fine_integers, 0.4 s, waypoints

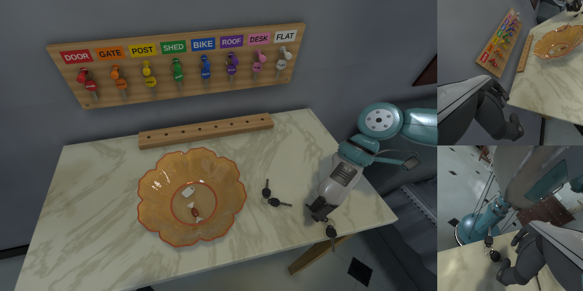R 330 -298 37, 0 0 -100, -52 86 0, 19, tips 17 23 106, 17 71 107, 6 43 74. L 452 397 238, -1 5 -100, -76 64 4, 20, tips 17 -22 106, 17 -72 108, 6 -44 74. Base. Head -13 49. Camera 175 -17 503, 64 -14 -75, -22 -98 0
33027,-29795,3672,-8456,30251,58,1908,1695,2314,10627,1679,7099,10729,610,4343,7411,45154,39671,23795,-13181,28407,712,2027,1660,-2238,10626,1669,-7179,10760,638,-4350,7407,0,0,0,-2193,8543

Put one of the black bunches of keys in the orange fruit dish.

33033,-29796,3669,-8460,30251,53,1894,1690,2336,10627,1656,7080,10719,612,4338,7362,45074,39955,23790,-13961,28185,73,2021,1652,-2209,10612,1669,-7186,10810,639,-4355,7364,0,-1,0,-2187,8543
